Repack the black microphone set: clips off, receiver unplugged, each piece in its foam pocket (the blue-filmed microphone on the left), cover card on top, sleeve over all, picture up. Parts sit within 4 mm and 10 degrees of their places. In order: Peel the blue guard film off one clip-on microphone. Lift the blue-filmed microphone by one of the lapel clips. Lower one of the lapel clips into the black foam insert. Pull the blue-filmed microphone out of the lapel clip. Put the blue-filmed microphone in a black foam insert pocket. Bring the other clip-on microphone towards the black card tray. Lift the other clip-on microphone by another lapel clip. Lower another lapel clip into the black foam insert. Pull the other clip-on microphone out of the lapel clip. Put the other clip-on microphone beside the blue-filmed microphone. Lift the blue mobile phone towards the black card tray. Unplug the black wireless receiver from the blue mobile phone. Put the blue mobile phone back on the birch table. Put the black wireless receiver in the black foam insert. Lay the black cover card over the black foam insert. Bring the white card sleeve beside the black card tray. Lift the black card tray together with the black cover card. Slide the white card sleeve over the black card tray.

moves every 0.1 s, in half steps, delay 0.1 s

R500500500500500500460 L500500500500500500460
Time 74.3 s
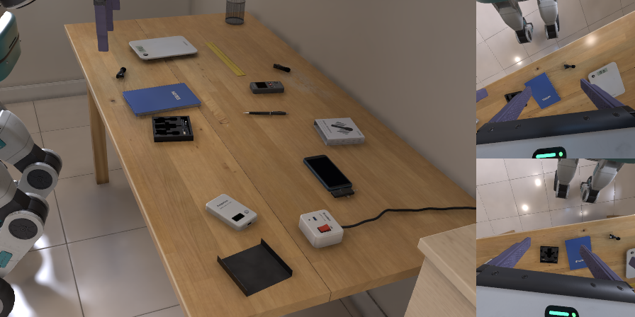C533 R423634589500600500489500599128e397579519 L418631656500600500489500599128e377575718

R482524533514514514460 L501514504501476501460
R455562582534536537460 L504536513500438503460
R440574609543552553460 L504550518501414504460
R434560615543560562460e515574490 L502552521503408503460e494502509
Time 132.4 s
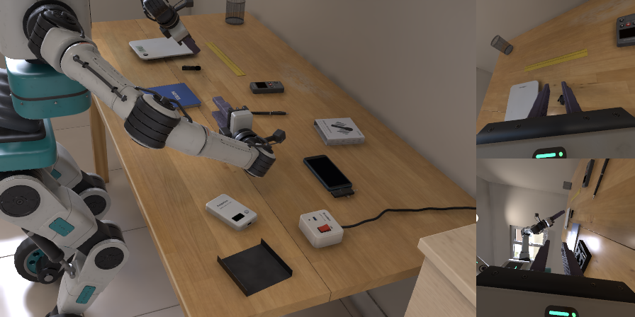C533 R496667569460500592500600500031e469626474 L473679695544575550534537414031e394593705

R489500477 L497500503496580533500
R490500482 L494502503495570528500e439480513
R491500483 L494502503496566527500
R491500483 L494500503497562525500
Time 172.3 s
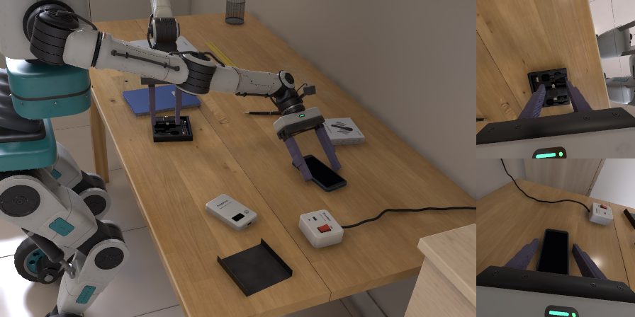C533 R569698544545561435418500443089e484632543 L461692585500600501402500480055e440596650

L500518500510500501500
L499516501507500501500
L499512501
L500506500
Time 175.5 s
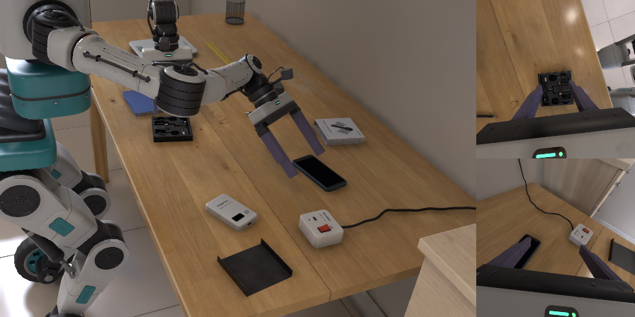C533 R553678522561567458448494415128e478616485 L466682585509597476403504476080e434594668

R444496400502456516500 L525480503457494486525
R444494400503456514500 L527480504459494485500
R443496399503456514500 L527482504459494485500
R441498400501456513500 L525480505457494486500
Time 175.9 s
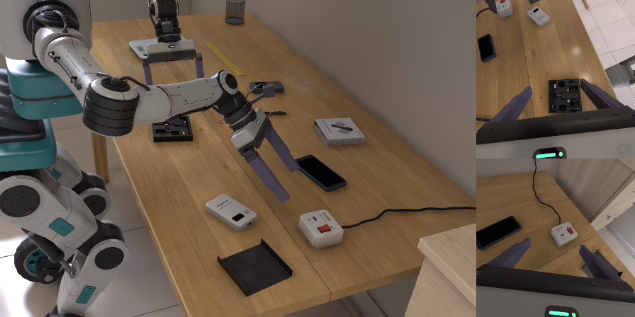C533 R539677497564575484484492402128e441609453 L472678586523580445405506469127e421606689

R443498401501456513500 L525478505459494488500
R446496407501460513500 L524480507462494488500
R451494413503464511500e422466493 L523482506465494487500
R454494418501464510500e441478498 L521482507465494487500
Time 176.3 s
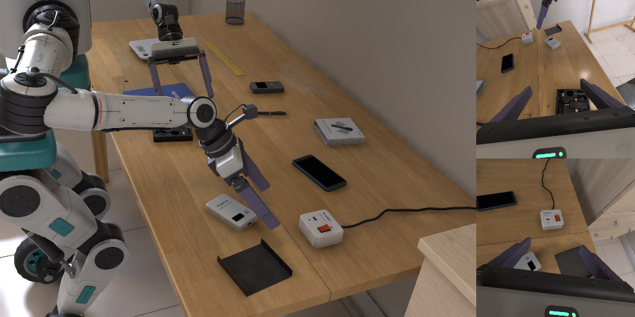C533 R528676478559581503513494401128e421605448 L477673587532560427407506464127e412617696

R453496420501464510500e456500499 L521480507465494487500
R450498420501462510500e473510499 L520480508465494487500
R451508421501462510500 L521480510463494486500
R454522427501466510500 L523476511460494486500
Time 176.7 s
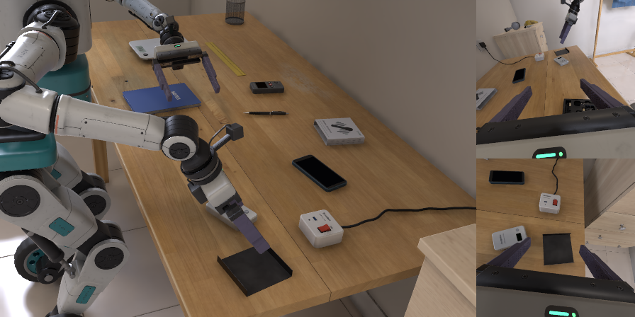C533 R518675459550584519540497408128e411603447 L482669589540536416409504459127e402635698

R470544454501478507500 L526476511459494485500
R487558482500490503500 L524476513459494485500
R496542496 L514484508473494490500
R500514500
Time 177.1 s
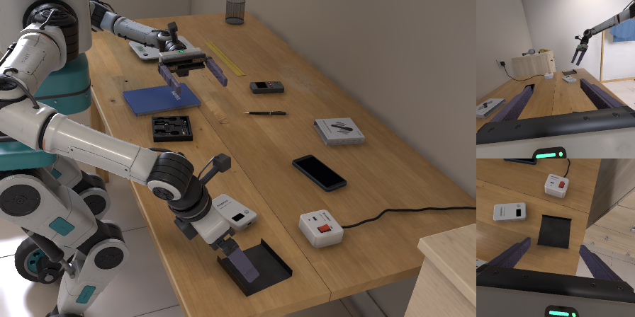C533 R511685448542586529556501417128e413607447 L487664592547502412412500453127e389661687

R500502500
L500500500
hold
R493512501
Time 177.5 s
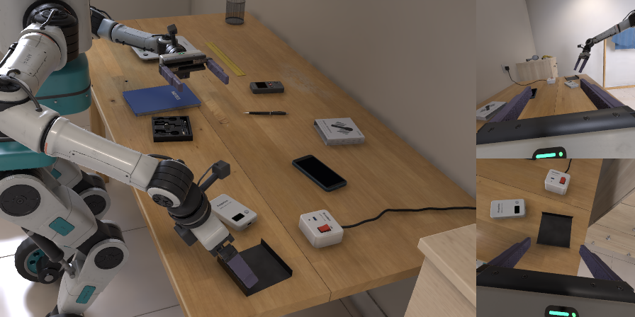C533 R511686448542586528556500417128e413607447 L488663593548500412412500452127e389661687

R487528501
R497538506
R513542513
R518540513
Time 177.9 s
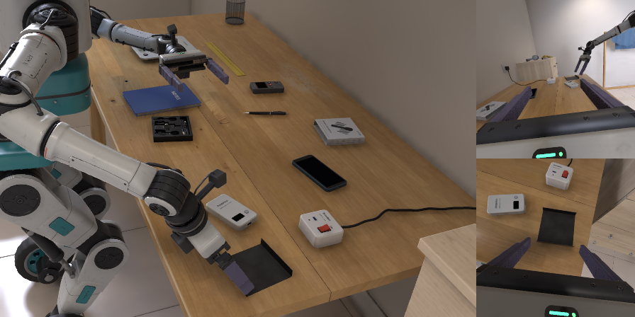C533 R511693450542586528556501417128e415608447 L488663593548500412412500452127e389661687

R516532510
R510520507
R506512503
R503506500
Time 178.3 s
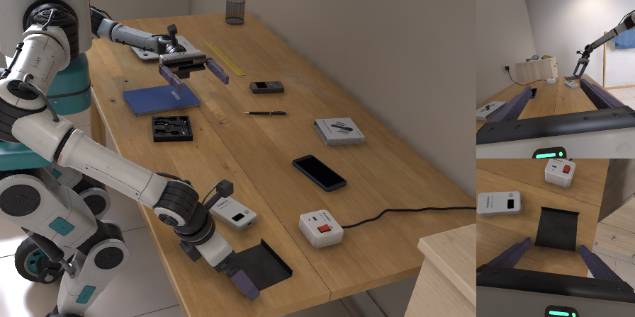C533 R513699451542586528556501417128e418609447 L488663593548500412412500452127e389661687

hold
hold
R500500500499500501481
Re497506500
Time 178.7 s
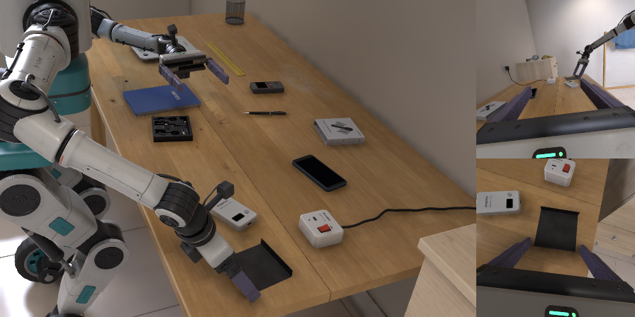C533 R514699451542586528555500417128e419609447 L488663593548500412412500452127e389661687

hold
hold
hold
hold
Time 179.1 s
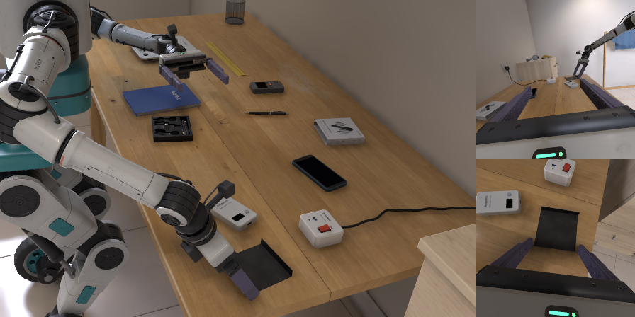C533 R514699451541587528555500417112e418610447 L488663593548500412412500452127e389662687

hold
hold
R500500500500500500496
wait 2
R500476500 L501502496
R499448504 L503502491
R494422520506502503500 L504500493
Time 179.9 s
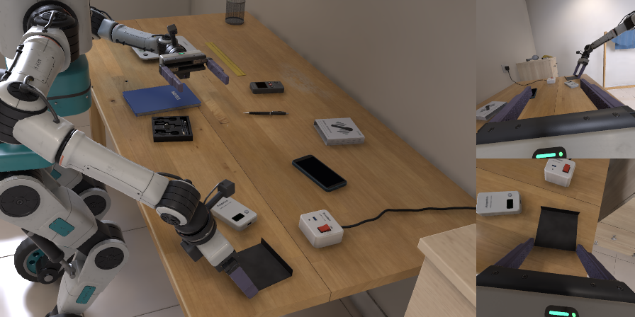C533 R514695451541587528555500417111e416608447 L488663592547500412412500453127e390662686

R490408544514502508500 L504500493
R481432582527500515500 L504502493
R474466618538500521500e506502500 L504500493
R471482635544502524500e511508500 L504500493
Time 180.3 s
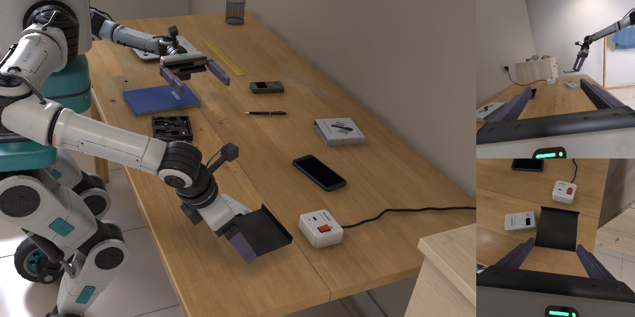C533 R510679465535585539554517417111e414606447 L489664590548500412412500452127e391662686

R468484637545502525500e514510500 L503500491
R468484635543500525500e517512500 L501500493
R470484633543500525500 L503500494
R470482633544502524500 L504500496
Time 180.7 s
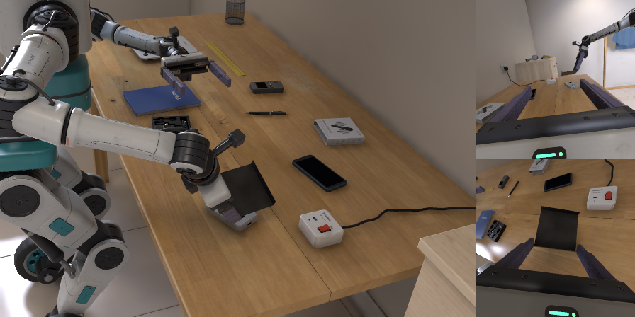C533 R503676495520573565546552428111e418608447 L489663589547500412412500453127e392662685

R470482633544502524500 L504500493
R471482632543502525500 L504500493
R471482632543502525500e534516505 L503500494
R471480629544502524500 L503500494
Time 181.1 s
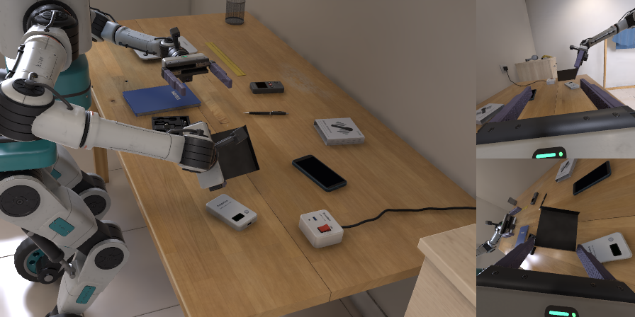C533 R496672524508551585532580449111e424610448 L490663587548500412412500452127e393663684

R473478627544502524500 L503500494
R474478626543504525500 L504500493
R474478626541504524500 L504502493
R475480625541502524500e596504536 L503500494
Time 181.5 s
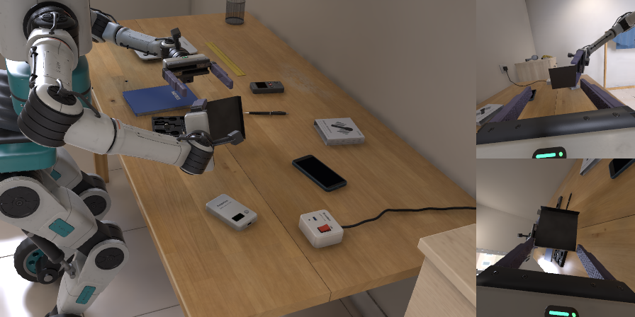C533 R490667549503526597516595474111e433612450 L491663586548500412412500452127e394663684

R477482615540502522500e602508547 L503500494
R488494569523504514500e560512534
R497502523
hold
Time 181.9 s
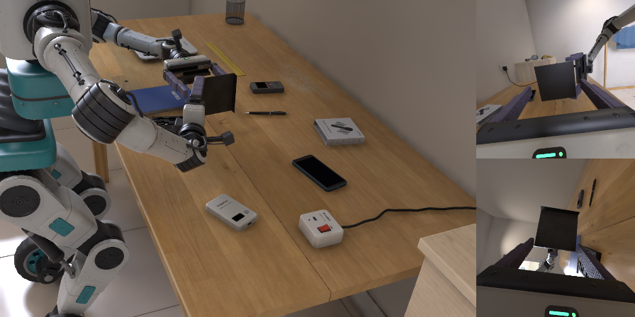C533 R486663572502500600500600500111e452614458 L492664585548500412412500452127e395663683

R500500500
L501500499
L508500483
L515500467
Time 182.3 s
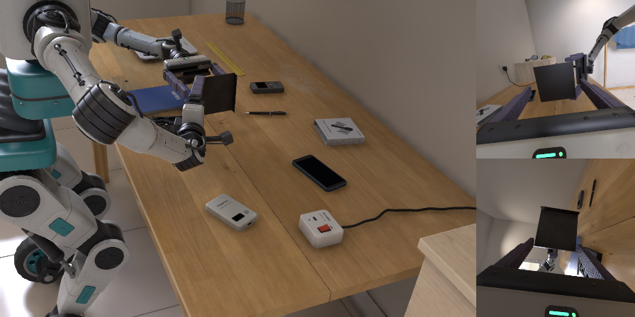C533 R486663572503500600500600500111e451614458 L492664584548500412412500452127e395663683

L518500467501500501500
L515500473
L510500482
L506500489500500500500
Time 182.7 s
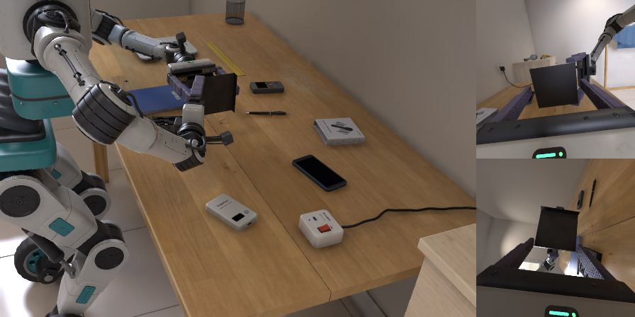C533 R486663572503500600500600500111e451614458 L496663577547501412412500453127e401663678

L503502494
hold
L500500500
L500498500500500500481
hold
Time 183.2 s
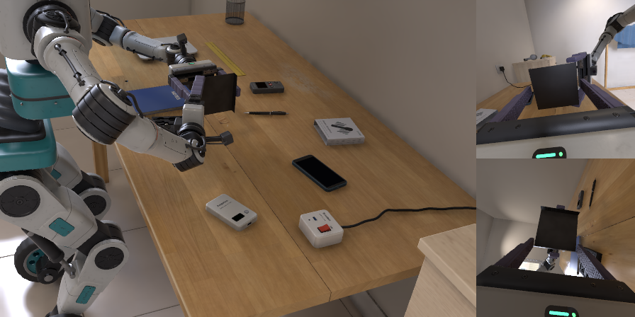C533 R486663572503500600500600500111e451614458 L496664576547501412412500453127e402663678

hold
hold
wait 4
R500500500500500500514
hold
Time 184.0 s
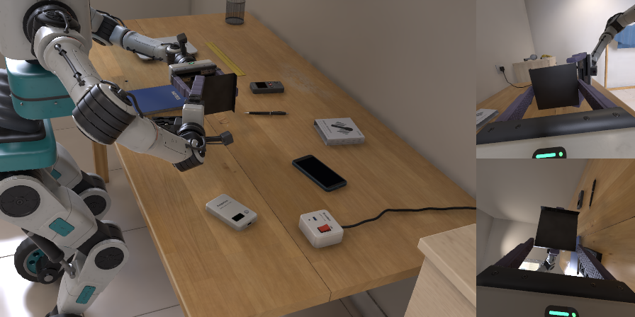C533 R486663572503500600500600500111e451614458 L496663576547501412412500453112e402663678

hold
hold
R504500490 L497500506
R510500476 L493500513
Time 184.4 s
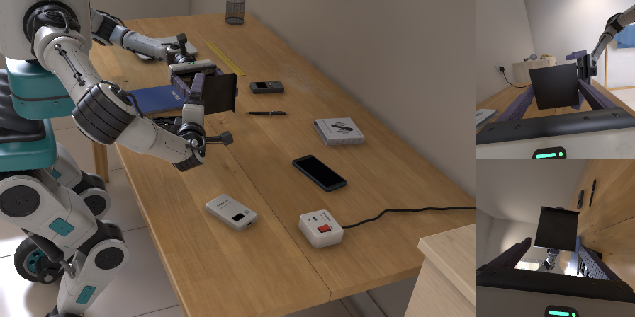C533 R486663572503500600500600500125e451614458 L496663577547501412412500453112e402663678

R525502460494502497500 L487500524
R542506446484504490500 L482500535
R563514467470506485503 L473506538514504506500
R589518515457510480500 L462518533537508511500
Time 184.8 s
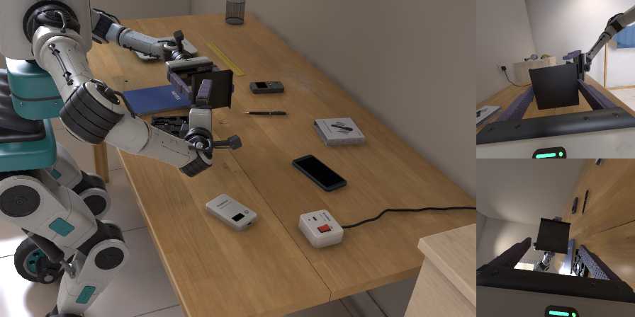C533 R495665562506512599507599487125e446612455 L491664583546505412411500454112e397659685

R605520547452512478500 L461524529551510517500e537362582
R608520553450514476500 L462526524555510521500e544362555
R606516552452514475500 L465526521555510521500e547376527
R605514550455514475500 L466524523554508519500e547388507
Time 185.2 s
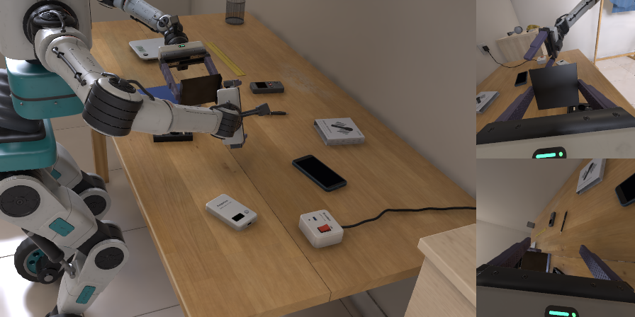C533 R518669573519545587521585452128e459610463 L483669589537545419408505461112e406631697

R598512546457514478500 L469522523550508518500e544406493
R579508533465512482500e568416584 L475516517541506515500e537430486
R562506522472508486500e549428576 L480512511531504511500e530452484
R551508519476508487500e540430582 L482510510527504510500e525462483
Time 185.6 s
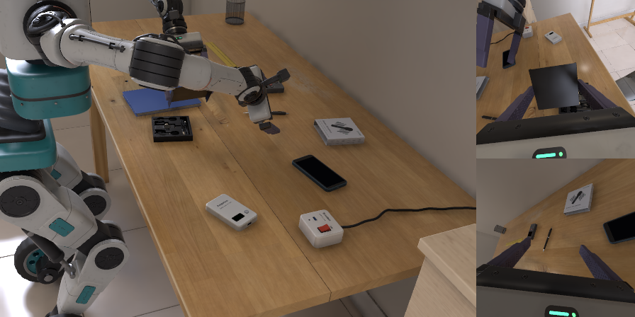C533 R534671581532561573527568431128e472598476 L478673593528570435406506467112e412617696

R552508521476508487500e534438585 L483510511527504510500
R557508522473506487500e532454587 L480510514530506510500
R565508525472508486500e530468592 L477510514534506511500
R568506528470510485500e529488587 L476510516535506513500
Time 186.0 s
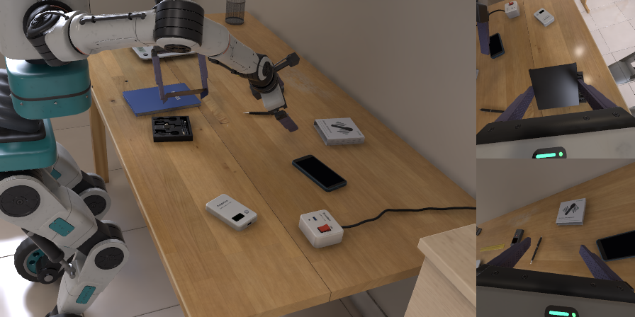C533 R548673587543571556529548417128e481585499 L473676596519587454404506472112e420606690

R581506532465510482500e530512589 L473512521540506514500
R599506539457512478500e535538607 L469514526547508515500
R602514542455514478500e529560616 L466522526550508518500
R592524538459512479500e521574619 L470530524547506515500
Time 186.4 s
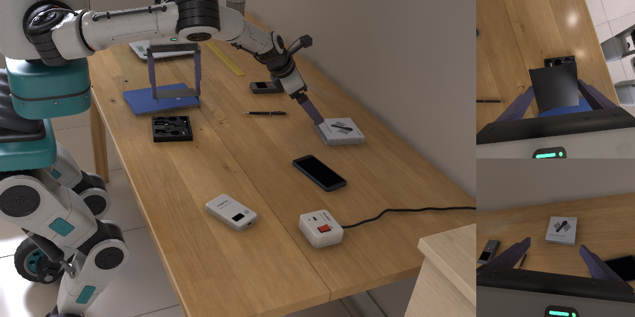C533 R566674595556576533528520406128e486588515 L467678600508598480402503478112e426598681

R564542526470508485500e510580592 L477538517534504511500
R530560513484506490500e503576548 L490542507
R510556501 L497534500501502501500
R503528497 L500516500
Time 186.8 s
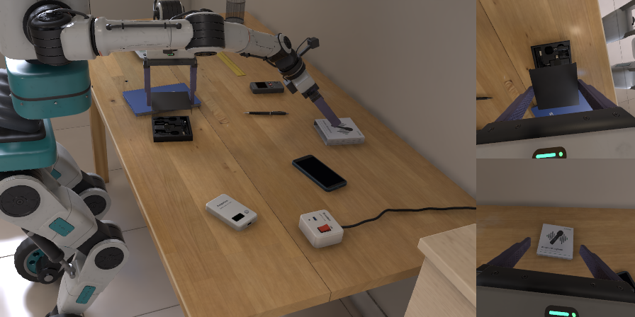C533 R577685600565575515523500403128e489607535 L463687603500600500402500481112e434597669

R500506497 L500502500500500500500
hold
hold
hold
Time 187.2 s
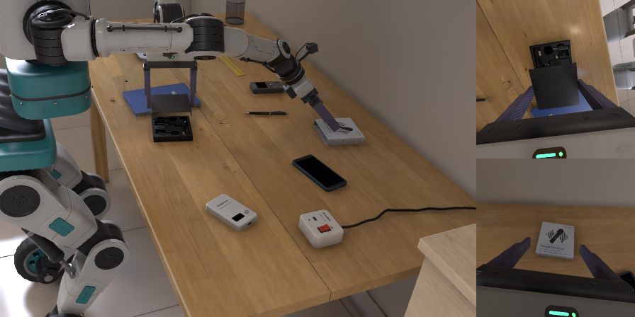C533 R577686599565574516523500403128e489607535 L463688603500600500402500481112e434598669

L508504466499500504500
L517508432500500508500
L517512432500500508500
L511514452499500504500
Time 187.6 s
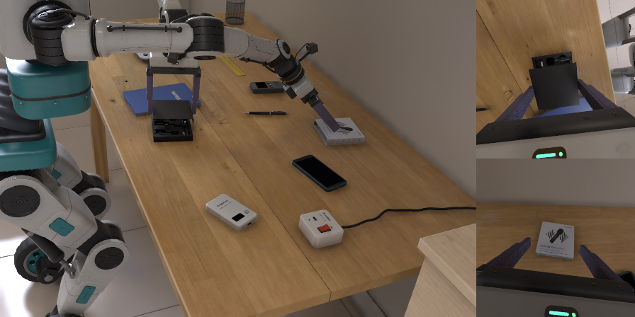C533 R577686599565574516523500403128e489607535 L465689594495600500402495481112e437600662

L504518476497500503500
L501518493
L501516499
L501512501
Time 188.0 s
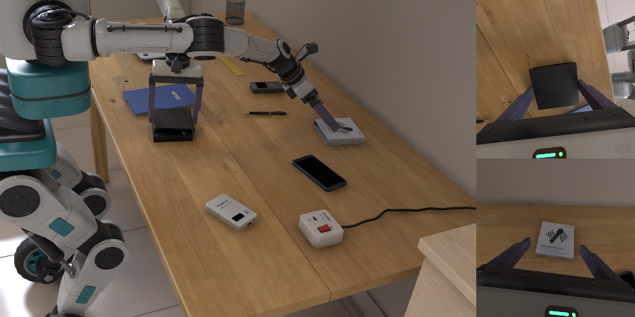C533 R577686599565574516523500403128e489607535 L466693590493600499402493481112e440604655

L497508500
L494504500501500499500
L494506500503500491500
L497510500503500486500
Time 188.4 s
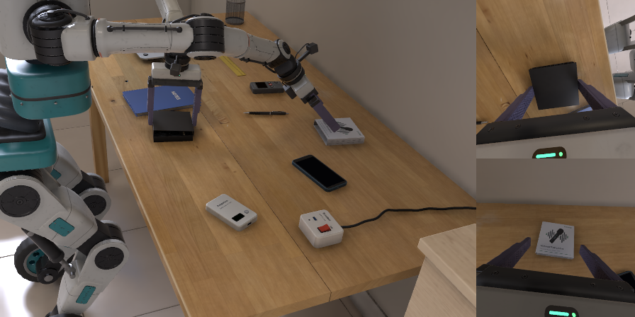C533 R577686599565574516523500403128e489607535 L466695590496600500402496481112e440604655

L500514500501500490500
L500514500
L501512499
L500510500
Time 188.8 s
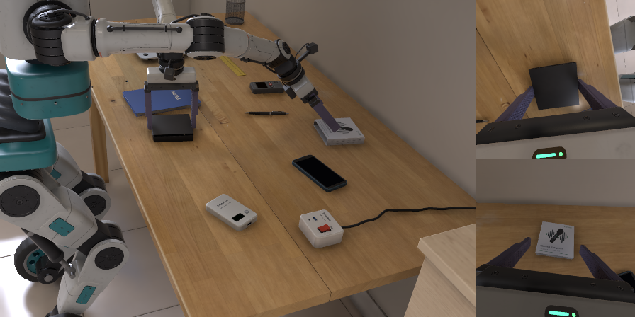C533 R577686599565574516523500403128e489607535 L466698590500600501402500481112e440604655

hold
hold
hold
L500500500500500500513
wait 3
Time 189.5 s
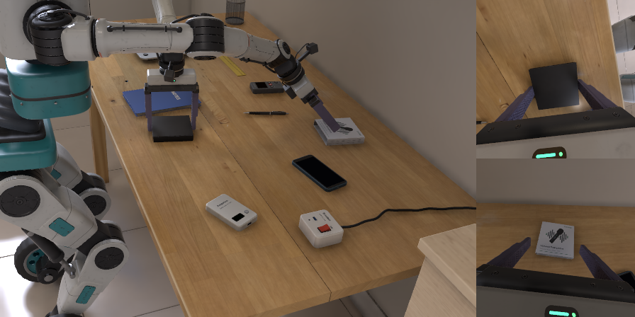C533 R577686599565574516523500403128e489607535 L466698590500600501402500481117e440605655

hold
hold
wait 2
R503532497 L500480500
R507562496500502500500 L501458504499500499500
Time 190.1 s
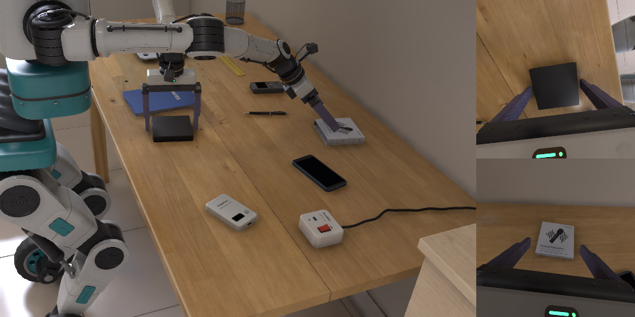C533 R578688599565574516523500403128e489609536 L465697590500600501402500481125e440604655

R514558500 L504446532493496496500
R518534504 L506444565486490494460
R514520506 L508460589480486492460
R510512504500500500482 L508480603477484489460
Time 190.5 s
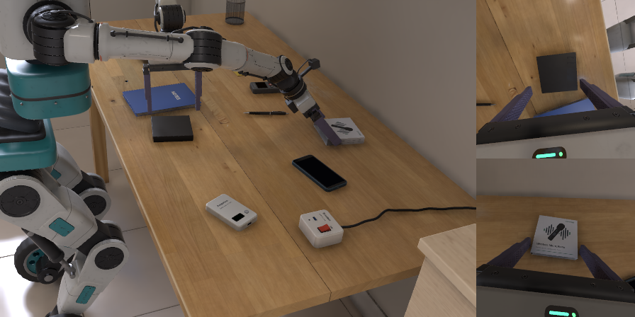C533 R581698599565574515522500402128e488618541 L467686602506599491403503475125e431598673

L508488612476482490500
R501500499 L508488612476482490500e396512614
R501500499 L509488610476482490460e390516597
L511488612477482489460e386522581
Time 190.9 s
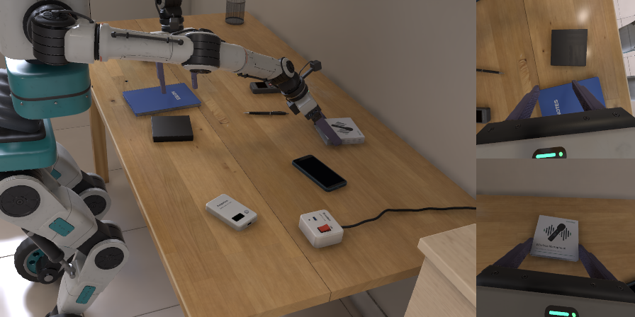C533 R582698600565574515522500403113e487619542 L468683627517595474408505461085e408601699

L509488613477482489460e384526566
R500500500500500500496 L509486613477482489460e389524550
L511484612477482489460
L511486612476484490468
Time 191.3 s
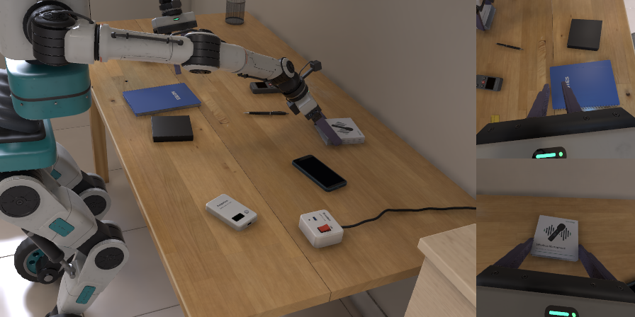C533 R581698600565574515522500403113e487619542 L470679652530587461415505448012e384607711

L511486614474484489500
L511486614476482487500
L509484613477482489500
L509486605480484489500
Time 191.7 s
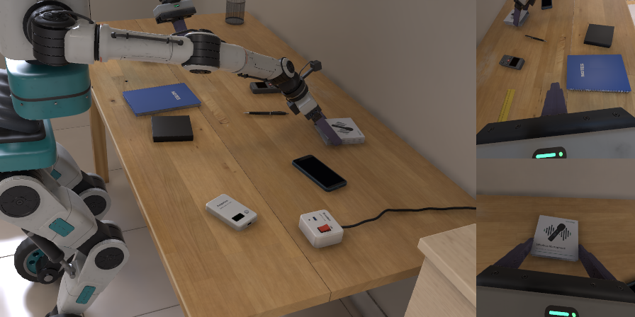C533 R582698600565574515522500403113e487619542 L472677674541577451422502437000e372611713

L506492565487490493500
L502498521
hold
hold
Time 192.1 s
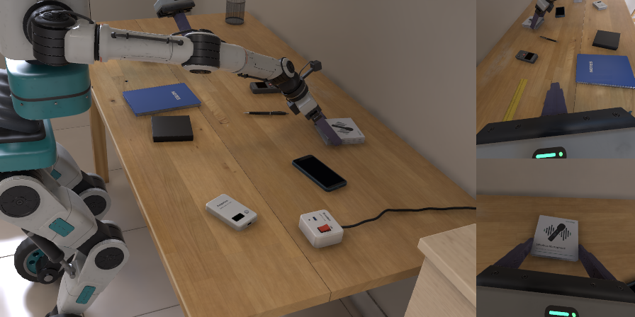C533 R582698600565574515522500402113e487619542 L473675686547571447426500433000e367614713

hold
L501500499
R500488500
R500468500
R492438500
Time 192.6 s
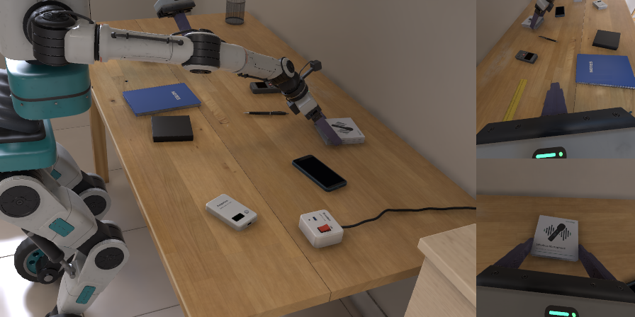C533 R582696600565574515522500402113e488616541 L473675685547571448426500433000e368614713

R479412502500498500500
R453416502500494500500
R419448505499492501500e501428445
R395474506499492501500e497440449
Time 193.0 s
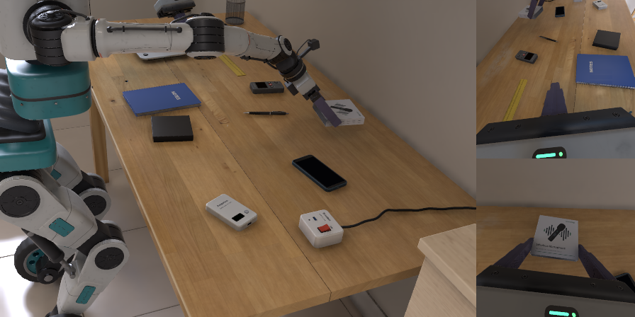C533 R574680600565574517525500403113e489601530 L473675685547571448426500433000e368613713

R384486506500490503500e494452452
R378492506500490503500
R376492506499490501500
R377490508499490501500
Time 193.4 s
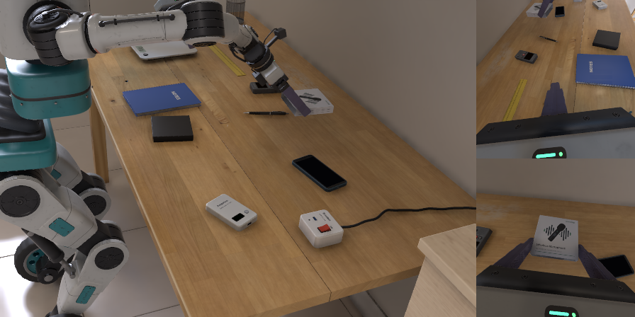C533 R548676601564574522532500405113e488593520 L473675685547571448426500433000e368613713

R378490506500490503500e494480483
R377492508501490501500e494478494
R377492508500488500500e496482504
R398494506499490501500e497490511
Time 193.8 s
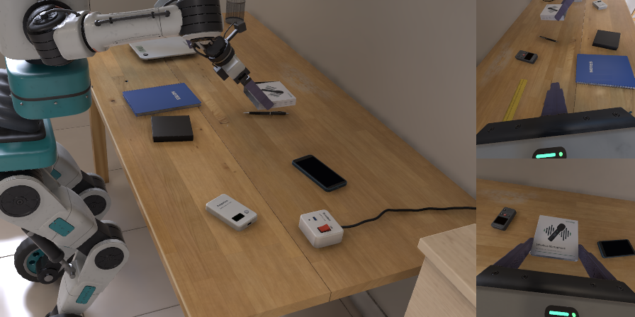C533 R521674602562574527540501408113e487589518 L473675685547571448426500433000e368613713

R446496503
hold
hold
R499502501
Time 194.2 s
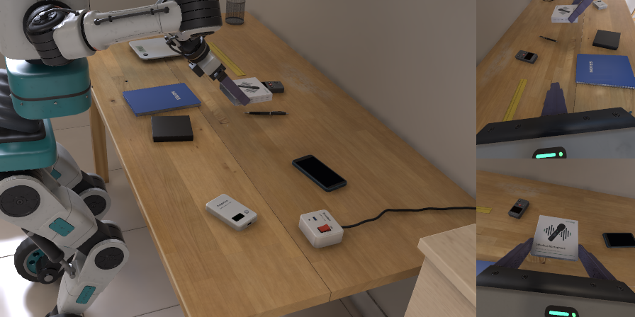C533 R511673603560574529543500409113e487588519 L473675685547571448426500433000e368613713

B499500498
B494500488
B486500473
R500498497 L500498497 B479501458
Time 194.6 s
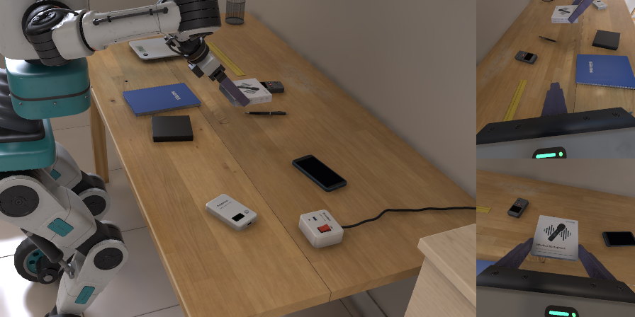C533 R510673599561575527540500408113e482588514 L474675683546571446424500435000e371613712

R499498496 B473501446
L501500499 B469502437
B466502433
B466502432
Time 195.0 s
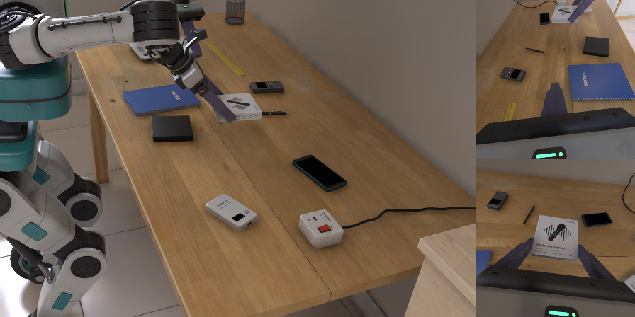C533 R500673571565574516524500403113e456588491 L480675660536571439414500449000e384613707

B467502435
R501500499 B471502441
B476501451
R501500501 B483501464
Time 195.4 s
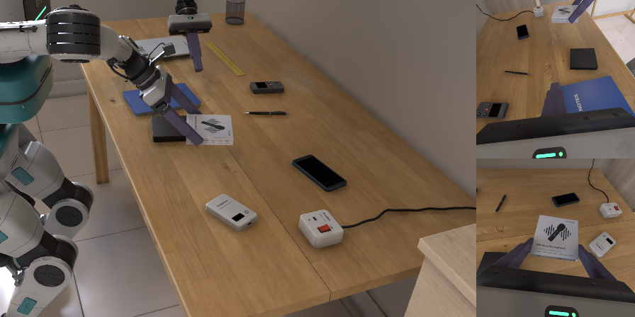C533 R484673543567574504505501400113e427588474 L481675634523571434406500466000e395613699

B490501480
L500500503499500499500 B497500490
R501502504 L499500504 B500500485
R501502501 L500502500 B501500472
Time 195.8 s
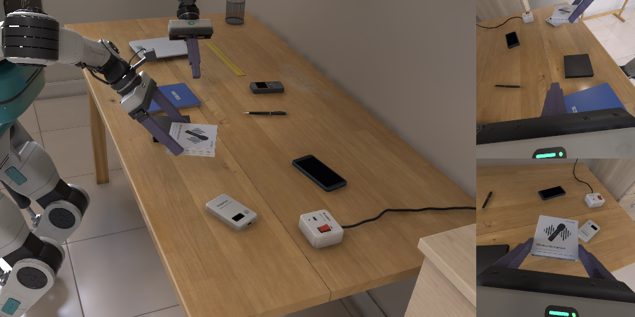C533 R478673535567574499498500400113e419588470 L481675626520571432404500472000e399613697

R500500497 B500500464
B500500469
B500500485
R500500503 L500500503
